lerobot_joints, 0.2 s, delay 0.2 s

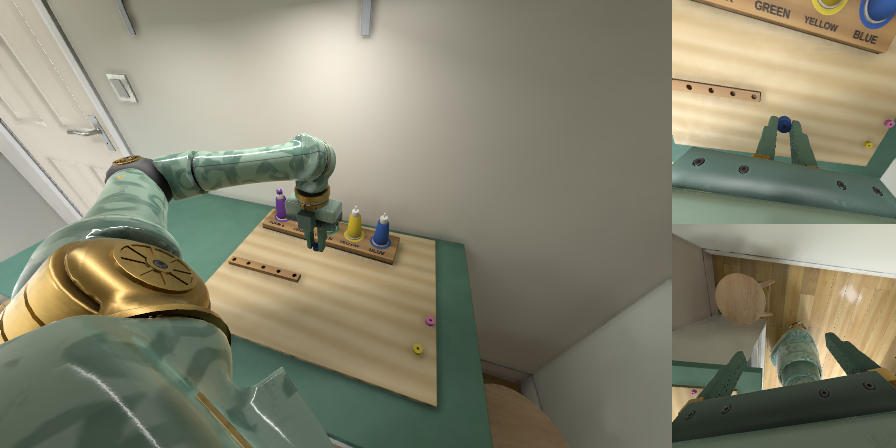R joints 105 74 -87 125 -124 119 -128, 388 -326 220, 0 0 -100, -65 -76 1, 110. L joints 44 82 -34 124 126 -117 104, 371 391 160, 0 0 -100, 44 -90 0, 18. Torso joints 299. Base. Head 48 39. Camera 138 64 545, 52 58 -63, 74 -67 0
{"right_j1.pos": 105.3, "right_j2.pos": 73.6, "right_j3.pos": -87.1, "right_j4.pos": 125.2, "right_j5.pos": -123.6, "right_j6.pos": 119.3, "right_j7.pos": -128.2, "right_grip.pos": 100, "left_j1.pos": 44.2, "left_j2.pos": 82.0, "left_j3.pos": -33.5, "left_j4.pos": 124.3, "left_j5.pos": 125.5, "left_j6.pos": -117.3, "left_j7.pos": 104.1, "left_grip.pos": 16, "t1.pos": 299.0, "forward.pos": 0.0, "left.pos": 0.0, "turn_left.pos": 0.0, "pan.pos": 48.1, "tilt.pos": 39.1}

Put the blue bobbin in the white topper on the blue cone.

{"right_j1.pos": 105.3, "right_j2.pos": 73.6, "right_j3.pos": -87.1, "right_j4.pos": 125.2, "right_j5.pos": -123.6, "right_j6.pos": 119.3, "right_j7.pos": -128.2, "right_grip.pos": 100, "left_j1.pos": 64.3, "left_j2.pos": 63.3, "left_j3.pos": -42.4, "left_j4.pos": 105.0, "left_j5.pos": 133.3, "left_j6.pos": -140.1, "left_j7.pos": 113.7, "left_grip.pos": 11, "t1.pos": 299.0, "forward.pos": 0.0, "left.pos": 0.0, "turn_left.pos": 0.0, "pan.pos": 47.9, "tilt.pos": 39.2}
